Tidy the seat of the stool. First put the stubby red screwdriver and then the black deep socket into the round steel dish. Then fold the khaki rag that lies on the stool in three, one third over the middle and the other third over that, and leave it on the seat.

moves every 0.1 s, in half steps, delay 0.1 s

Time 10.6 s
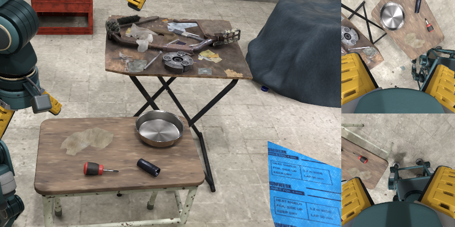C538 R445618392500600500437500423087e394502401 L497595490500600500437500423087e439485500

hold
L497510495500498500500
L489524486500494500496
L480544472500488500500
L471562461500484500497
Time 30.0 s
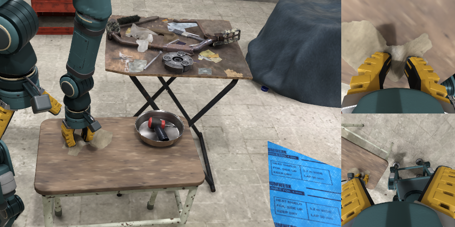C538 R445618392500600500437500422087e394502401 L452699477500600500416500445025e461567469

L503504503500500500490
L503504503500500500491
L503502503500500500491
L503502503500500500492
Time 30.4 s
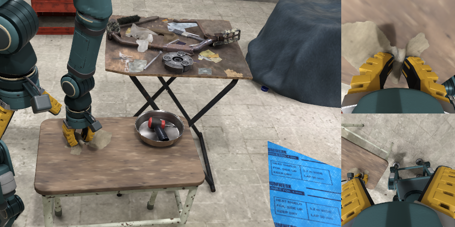C538 R445618392500600500437500422087e394502401 L453699477500600500416500445010e461567470

L502500502500500500495
hold
hold
hold
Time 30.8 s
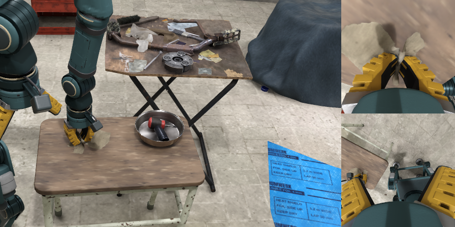C538 R445618392500600500437500422087e394502401 L453699478500600500416499445004e461567470

hold
Le503498512
Le504500528
Le505498532
Le504500528
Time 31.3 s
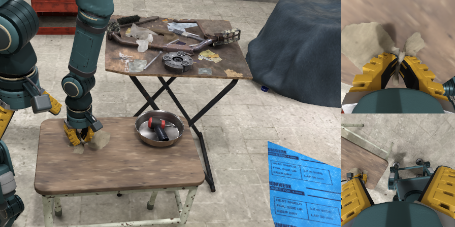C538 R445618392500600500437500422087e395502401 L453699478500600500416500445004e462567473

Le504498526
Le502502530
Le502500528
Le502500526
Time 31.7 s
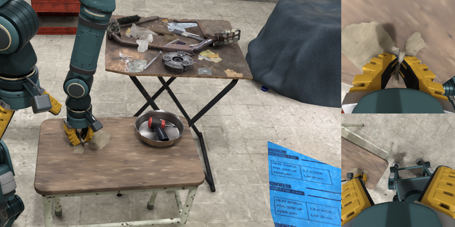C538 R445618392500600500437500422087e394502401 L453699478500600500416499445004e462567479

Le501502533
L500498500502500498500e501502531
L500488502509500486500
L502476502517502474500
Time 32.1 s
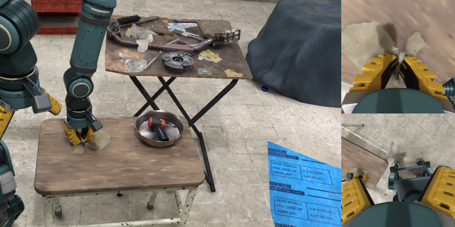C538 R445618392500600500437500423087e394502401 L453699478502600501416502445004e463567485

L502466500520502469500
L500464498522500469500
L500470498521500467500
L500478498521500467500e491512451
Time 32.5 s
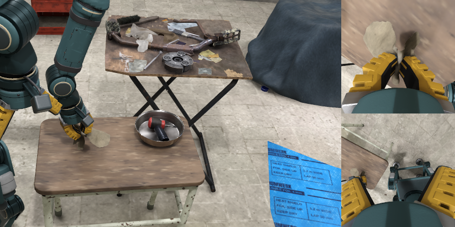C538 R445618392500600500437500422087e395502401 L453692478524596516420529448004e463563477

L498488500520500469500
L498494498520500469500
L500500498521500467500
L502504500521500467500
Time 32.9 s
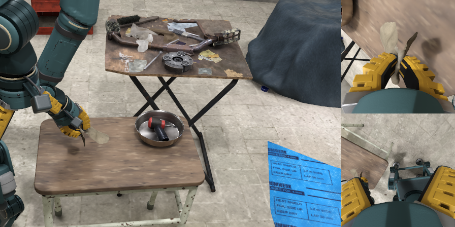C538 R445618392500600500437500422087e394502401 L453689477545584529429554454004e460568466

L500508502520500469500
L500508500520500469500
L500508498520500469500e467556470
L497510497518500471500e467554479
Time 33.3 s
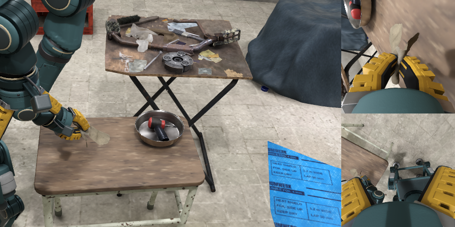C538 R445618392500600500437500422087e394502401 L453691478563566541445575464004e454578456

L491512496513500483500
L486512493
L484512491
L483512489498500500500
